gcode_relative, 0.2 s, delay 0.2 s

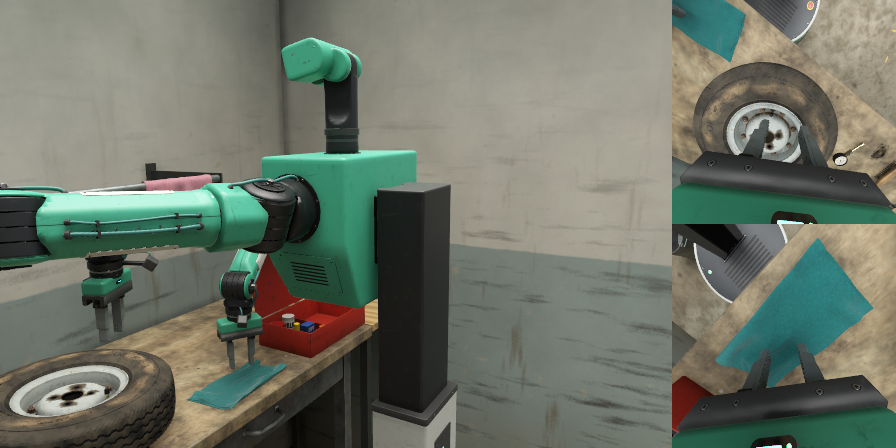R 377 6 57, 0 0 -100, 52 85 0, 41. L 409 350 255, 1 0 -100, -43 90 -1, 44. Base. Camera -548 971 656, 53 -83 -17, -84 -54 -2

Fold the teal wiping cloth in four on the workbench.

T1 G91 G1 X-3.9 Y22.8 Z-1.9 A0.4 B-0.1 C7.1 S40.6
